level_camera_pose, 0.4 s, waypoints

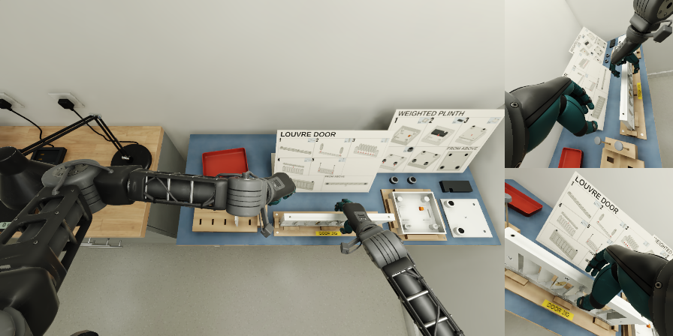R 306 765 132, 0 100 1, 1 -1 100, 55, tips 15 12 124, 24 82 125, 6 81 125, -10 40 66. L 77 629 171, 0 100 0, -82 0 -58, 24, tips 15 -28 124, 23 -66 125, 6 -67 126, -10 -40 67. Base. Head 16 67. Camera 1733, 0 92 39, 100 0 0
R576691283500600501501499600055t500500500i500500500m500500500r500500500 L519657293500600500418500442024t500500500i500500500m500500500r500500500 B500500500 E500500

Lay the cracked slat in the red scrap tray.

R576697283500600501501499600055i499501500r500500499 Lm500501500
